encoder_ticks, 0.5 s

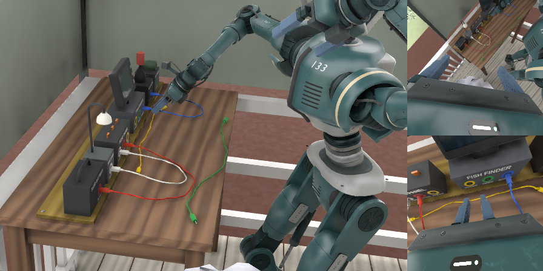R joints 101 85 -128 121 -148 54 84, 445 -432 918, 60 -24 -76, -38 -92 -1, 24. L joints 21 115 27 98 -25 88 -58, 307 297 1401, 38 -63 -67, -91 -14 -39, 110. Torso joints 428. Base. Camera 812 1298 1747, -27 -85 -46, -96 26 7
3199,3017,595,3424,367,2657,3003,24,2283,3361,2351,3160,1759,3046,1387,110,428,0,0,2048

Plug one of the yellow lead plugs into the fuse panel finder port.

3056,2936,665,3422,282,2684,3127,24,2283,3357,2354,3162,1756,3047,1389,110,429,0,0,2048
